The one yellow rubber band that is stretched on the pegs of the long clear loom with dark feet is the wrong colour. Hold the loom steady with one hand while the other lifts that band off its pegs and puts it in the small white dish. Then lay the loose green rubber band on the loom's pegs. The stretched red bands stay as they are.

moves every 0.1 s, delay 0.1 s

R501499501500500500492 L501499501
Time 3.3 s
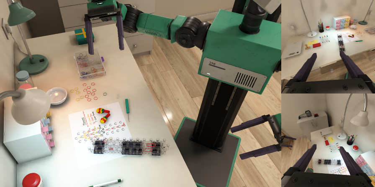C548 R477618399511556418402521501080e490644483 L574668354414550494493499600080e669688386

R501509500500500501500 L496504504
R501526500500500502484 L488512509500501499500
R500540500499500502500 L481519513
R499547500499500503492 L477522515500501499500
R499550500500500503500 L475524516500501499500
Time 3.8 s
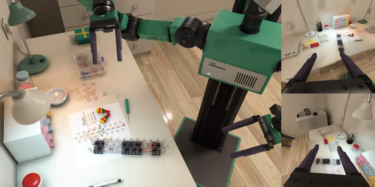C548 R477634399509556418402517501056e493659483 L566676359415552496494499600080e667690387

R500550500500500503491 L475524517499502499500
R501550499500500504500 L475525517
R501550499500500504492 L475525517500501499500e485511507
R500551500500500503500 L475525517500501499500
R500551500500500503492 L475525517500502499500
